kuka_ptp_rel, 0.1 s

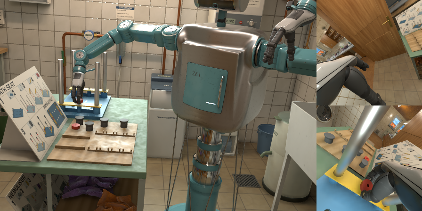R joints 69 95 -100 72 151 -49 -89, 326 -599 87, -2 4 -100, 84 55 0, 30, tips 14 24 124, 22 70 126, 4 69 125. L joints 89 77 -27 118 99 -107 27, 354 360 474, 1 0 -100, -97 26 -1, 96, tips 15 12 123, 21 -106 124, 4 -106 125. Torso joints 355. Base. Camera 1266 641 610, -75 -58 -33, -63 77 8

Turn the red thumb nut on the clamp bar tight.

R: PTP_REL {A1 -1.09, A2 0.86, A3 -0.31, A4 1.12, A5 2.63, A6 3.42, A7 7.28}
R: GRIP(15.0)
